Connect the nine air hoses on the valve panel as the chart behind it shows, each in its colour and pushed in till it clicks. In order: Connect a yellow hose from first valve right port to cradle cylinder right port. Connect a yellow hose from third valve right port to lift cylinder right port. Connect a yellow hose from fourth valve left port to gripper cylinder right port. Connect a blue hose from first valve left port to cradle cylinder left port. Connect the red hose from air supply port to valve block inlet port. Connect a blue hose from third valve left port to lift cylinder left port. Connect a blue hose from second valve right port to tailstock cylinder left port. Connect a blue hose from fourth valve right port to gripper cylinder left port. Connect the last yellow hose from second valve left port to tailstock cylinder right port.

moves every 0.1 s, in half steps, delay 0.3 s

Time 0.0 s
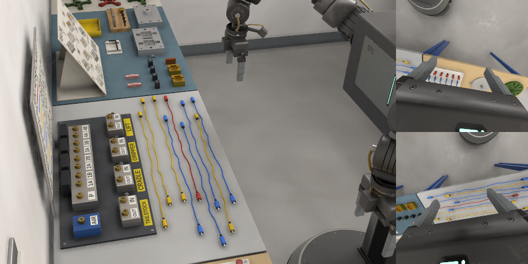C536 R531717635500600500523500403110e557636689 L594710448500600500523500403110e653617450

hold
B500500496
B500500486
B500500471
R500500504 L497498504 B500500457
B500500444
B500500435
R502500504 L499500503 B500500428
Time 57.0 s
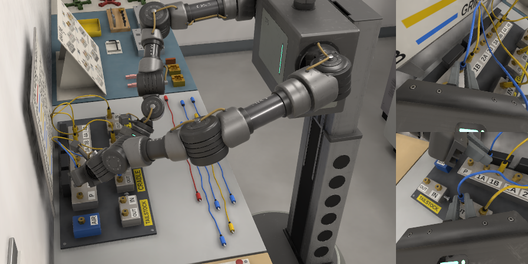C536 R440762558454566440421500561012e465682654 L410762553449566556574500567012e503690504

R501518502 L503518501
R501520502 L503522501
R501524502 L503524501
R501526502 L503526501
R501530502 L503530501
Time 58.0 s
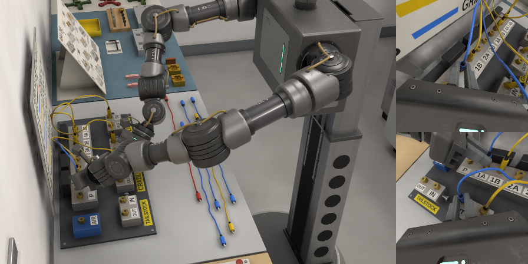C536 R440764558452563439421500561012e465685654 L410764553448564556574501568012e503693506

R501506502506498495510 L503506501497500495510
R501502502506498495509 L503502501497500495509
hold
hold
L501498502
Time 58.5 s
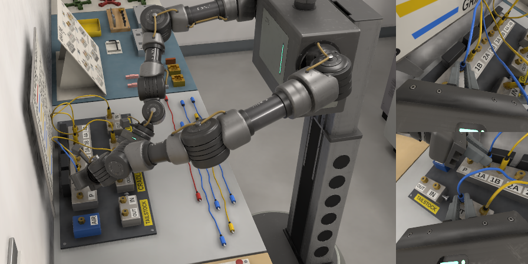C536 R440765558454565440421500561016e465684654 L410765553449565556574500568020e504692504

hold
hold
hold
hold
R504476504 L504480498
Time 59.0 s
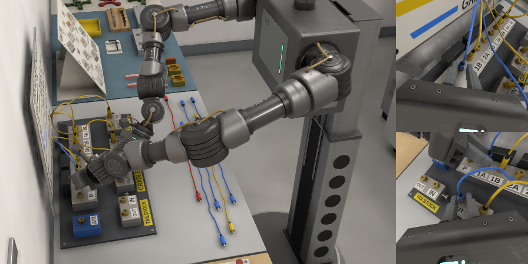C536 R440764558454566441420500561021e465684654 L410764553449566555574500568021e503692505

R508448512e492458515 L507458496
R510418524502500499500e488430526 L513430491
R515404539506498499500e488412533 L522418491497502499500
R517400556514494497500e492398538 L531412491490504494500
R522406570522490495500 L538414495484506490500
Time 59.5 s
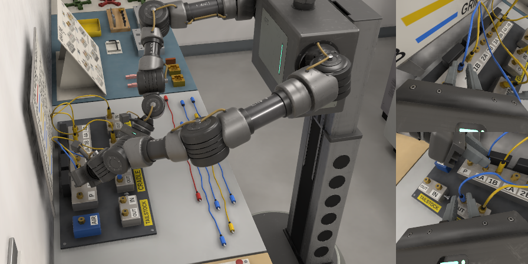C536 R441758560454566440420500561021e465680655 L410760552449566555574500568021e504690503

R520420584532486493500 L546420494475508486500
R523434594536484491500 L555428493469510482500
R525448602540484491500 L564436494466510481500
R525458606540484491500 L572446495466510481500
R525470611540484491500e522422534 L580460495463510480500e504410521
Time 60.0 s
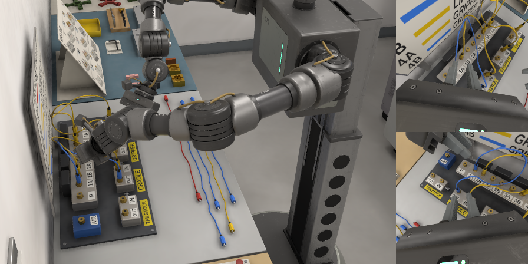C536 R446735577462578451415492553021e464652667 L420738550457577547577504564021e507666495

R525480613540484491500 L585468495463510480500e502416526
R526490614540484491500 L589482498465510480500e501428529
R525496615540482491500 L591490499465512480500
R522504614540482491500 L592502501465512480500
R522510614539484489500 L591510499465510480500
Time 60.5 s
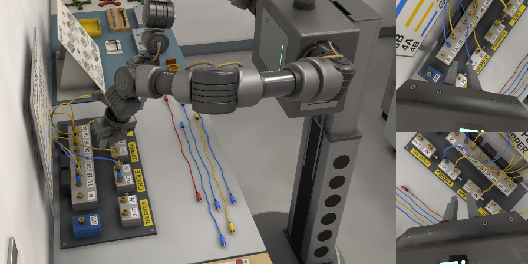C536 R452729600472591471409484539021e468638674 L437729549471592527582510556021e508650497

R524518614540484491500 L588518501465510480500
R524522614540484491500 L587524499463510480500
R523528612540482491500e504492498 L584532502463510480500
R522532610540484491500 L582536503465510480500
R522538605540484491500 L580542502465510480500
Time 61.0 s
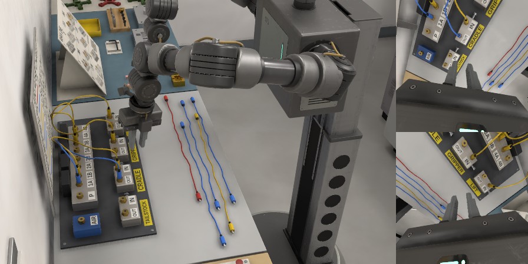C536 R458731630481598501404481519021e471630681 L460731548488599499589511545021e506638507

R522542605540484491500 L579546501465510480500e467512582
R520546602540484491500 L575550502466510481500e468510597
R520550602538484492500 L571554502466510481500e469518607
R520556597538484492500 L566558502466510481500
R519560596538484492500 L565562501465510480500
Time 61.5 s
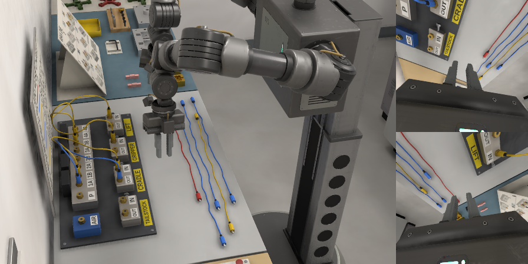C536 R463739652486595527401485502021e471631680 L477740549501596474593509535021e500638520

R518566589538484492500 L561566501466510481500
R516570586538484492500 L556570501467510483500
R516572577530486494500e483588462 L547568501472508485500
R514570567522490495500e487590487 L541564502478506488500
R513562552513494498500e489580510 L534556501487504493500
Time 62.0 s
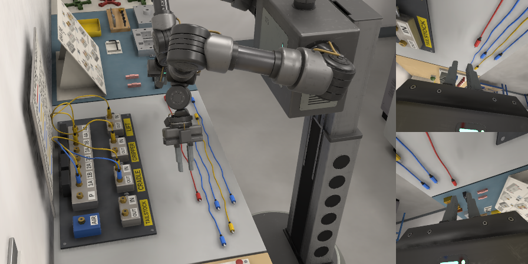C536 R467753675487584553401494485021e466645673 L493754549511584447597503526021e493648544

R510548538506498499500e494566523 L524544499
R505526520 L511524499498500501500
R504512507 L506510499
hold
hold
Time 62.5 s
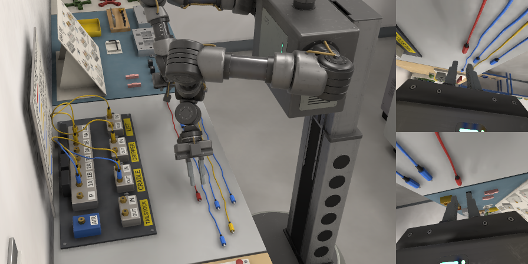C536 R470768689486576564402500479021e462664671 L501768549514576436598500522021e492666557

hold
R499514498 L500514500
R499528498 L500528500
R500540500 L500540500499502498500
R500540500500498500500 L498540501
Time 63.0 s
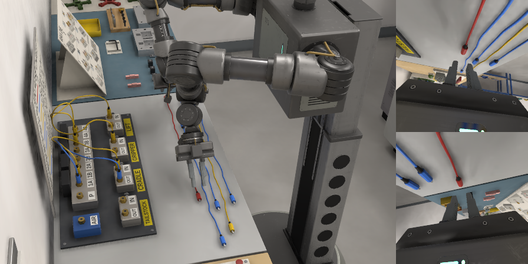C536 R470769689486576564402500479021e462667672 L502769549514576436598500522021e492668558

R500534500 L500534500
R502524499 L500524500
R502516499 L500516500
R502510499 L502510499
hold
